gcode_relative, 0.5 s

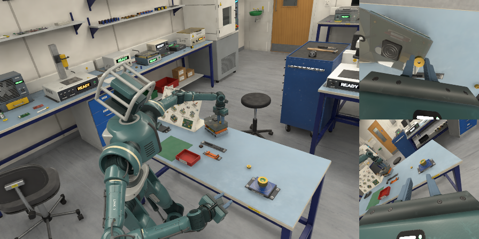R 495 -197 1013, 48 82 -31, 76 -56 -32, 36. L 412 642 898, -1 0 -100, 76 -64 -1, 24. Base. Camera 562 -984 1883, -24 84 -50, 97 21 -12

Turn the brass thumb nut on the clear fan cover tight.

T2 G91 G1 X-0.2 Y0.7 Z-0.1 A0.0 B-0.2 C-10.1 S38.2
